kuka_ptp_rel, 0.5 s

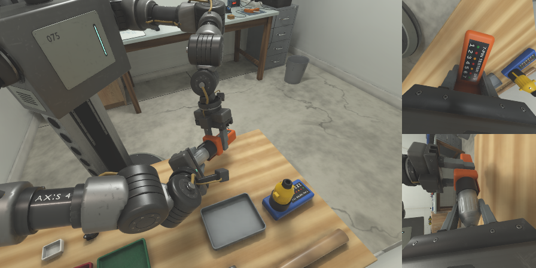R joints 85 35 -105 82 -30 47 -69, 552 -100 113, -23 84 -49, 58 -29 -76, 44. L joints 88 8 -93 87 -71 -13 63, 581 -3 86, 25 -22 -94, 93 -20 29, 46. Torso joints 638. Camera 733 -404 554, -33 63 -70, 91 40 -7

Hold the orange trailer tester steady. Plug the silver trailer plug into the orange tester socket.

R: PTP_REL {A1 -1.66, A2 3.57, A3 1.59, A4 3.25, A5 2.19, A6 -2.55, A7 -0.31}
R: GRIP(58.9)
L: GRIP(35.5)
